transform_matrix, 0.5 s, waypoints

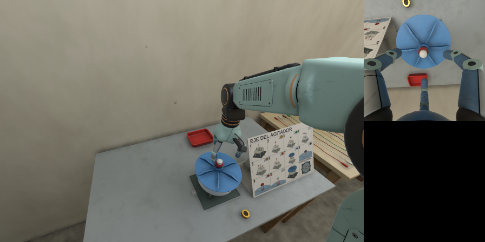R 415 -6 273, 1 0 -100, 37 93 0, 92, tips 0 -59 146, 44 26 146, -44 26 146. Base. Camera 59 200 721, 79 -9 -61, -12 -99 0
matrix: -0.928 0.373 0.006 0.415 0.373 0.928 -0.002 -0.006 -0.006 0.000 -1.000 0.273; gripper: 0.092; thumb: 0.000 -0.059 0.146; index: 0.044 0.026 0.146; middle: -0.044 0.026 0.146
base: 0.000 0.000 0.000

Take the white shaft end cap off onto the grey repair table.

matrix: -0.918 0.397 0.006 0.419 0.397 0.918 -0.003 -0.009 -0.006 0.000 -1.000 0.252; gripper: 0.052; thumb: 0.000 -0.039 0.146; index: 0.025 0.015 0.147; middle: -0.025 0.015 0.147
